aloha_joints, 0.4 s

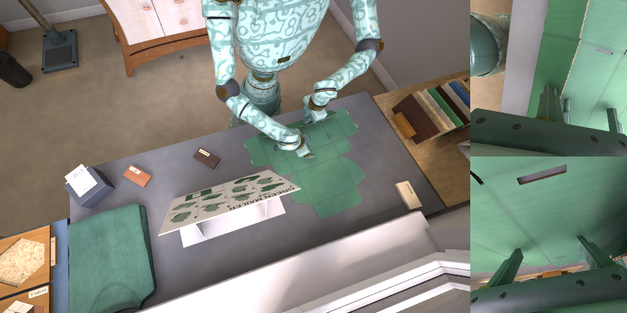R joints 40 12 -47 65 90 -74 -45, 490 -8 18, 2 65 -76, -100 2 0, 95. L joints 50 15 -74 94 86 -115 18, 388 30 52, -1 -1 -100, 100 -1 -1, 0. Torso joints 392. Base. Camera 739 -452 872, -34 14 -93, 36 93 0
[0.868, 0.265, -1.284, 1.634, 1.493, -1.999, 0.314, 0.00, 0.692, 0.217, -0.821, 1.130, 1.577, -1.299, -0.787, 0.87, 0.392, 0.000, 0.000, 0.000]

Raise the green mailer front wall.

[0.889, 0.317, -1.345, 1.851, 1.584, -2.104, 0.542, 0.00, 0.687, 0.212, -0.826, 1.121, 1.560, -1.288, -0.795, 0.87, 0.392, 0.000, 0.000, 0.000]
